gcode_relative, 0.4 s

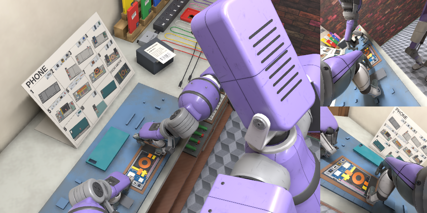R 412 -61 50, 0 0 -100, 100 1 0, 26, tips 16 19 106, 16 75 108, 6 44 74, -10 40 66. L 408 131 37, 0 0 -100, 5 100 0, 24, tips 16 -20 106, 16 -75 107, 6 -44 74, -10 -40 66. Base. Camera 86 478 1057, 30 -55 -78, -88 -47 0

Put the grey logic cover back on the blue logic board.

T1 G91 G1 X0.0 Y0.0 Z0.0 A0.0 B0.0 C0.0 S25.9
T2 G91 G1 X4.6 Y-2.6 Z-17.7 A-0.2 B0.3 C-3.9 S24.4
